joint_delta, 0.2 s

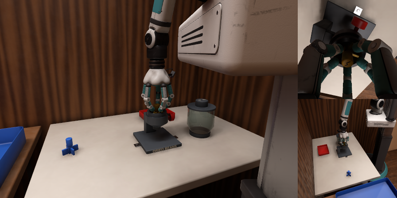R joints -36 40 120 0 20 -136, 407 256 154, 0 0 -100, -99 13 0, 35, tips 0 -26 147, 28 -9 146, 16 22 147, -14 19 147, -25 -8 146. Torso joints 795. Base. Camera -259 276 360, 97 2 -26, 1 -100 -1

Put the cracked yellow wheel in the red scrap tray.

R500499501500500500491t500505500i496501500m497496500r503496500l504501500 B500500500
